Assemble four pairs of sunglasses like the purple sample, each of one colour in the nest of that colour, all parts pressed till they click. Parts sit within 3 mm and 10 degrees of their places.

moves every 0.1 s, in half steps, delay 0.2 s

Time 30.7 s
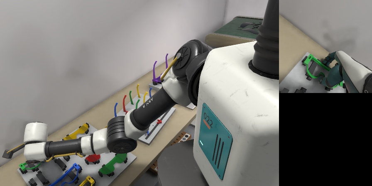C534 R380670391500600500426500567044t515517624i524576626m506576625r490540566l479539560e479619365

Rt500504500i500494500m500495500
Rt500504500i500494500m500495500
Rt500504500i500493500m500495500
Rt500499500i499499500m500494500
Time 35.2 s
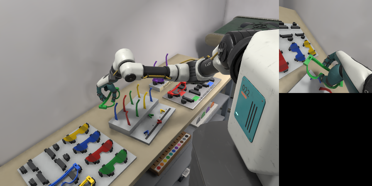C534 R461633440500600500405501532029t515523624i524566626m506566625r490542556l478542551e562608439

B454481446
R500496496502500501500 B456481448
R499496495 B458482450
B461484454
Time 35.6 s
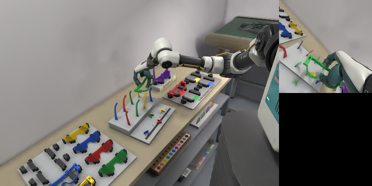C534 R503633465500600500412500547029t515523624i524566626m506566625r490542556l478542551e601608446

B465485458
B470486464
B474488470
B479491475
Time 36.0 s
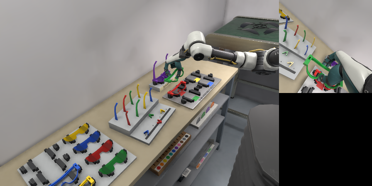C534 R541633480500600500420499560029t515523624i524566626m506566625r490542556l478542551e636608447

B486494482
B492496490
hold
hold
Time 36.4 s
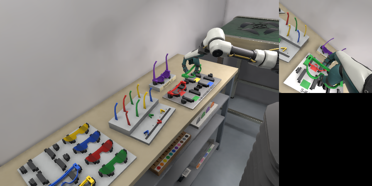C534 R563633486499600500425499566029t515523624i524566626m506566625r490542556l478542551e654609446

hold
hold
hold
hold
